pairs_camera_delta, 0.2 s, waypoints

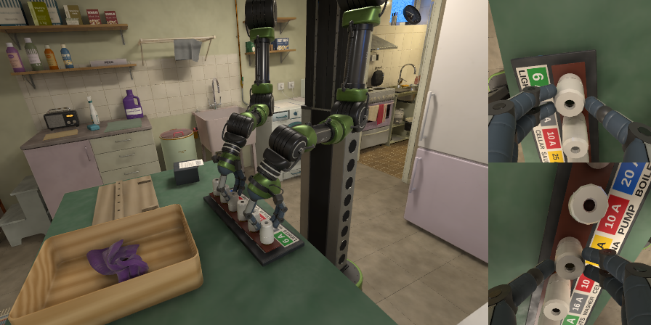R -40 108 878, 7 92 39, 63 -34 70, 31, tips 0 -25 145, 12 23 146, -12 23 146. L 62 169 711, 8 92 38, -95 19 -26, 32, tips 0 26 145, 12 -23 147, -12 -23 147. Base. Camera 529, -7 -92 -38

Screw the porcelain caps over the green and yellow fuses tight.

R: position x=+0 y=+1 z=+0 rotation rx=+2.4 ry=+30.7 rz=+13.1 grip=-17 thumb thumb_x=+0 thumb_y=+12 thumb_z=-4 index index_x=+0 index_y=-9 index_z=-3 middle middle_x=+0 middle_y=-9 middle_z=-3 | L: position x=-1 y=+1 z=+0 rotation rx=+2.7 ry=+30.9 rz=+12.9 grip=-18 thumb thumb_x=+0 thumb_y=-14 thumb_z=-5 index index_x=+0 index_y=+10 index_z=-4 middle middle_x=+0 middle_y=+9 middle_z=-3 | base forward=+0 left=+0 turn_left=+0.0
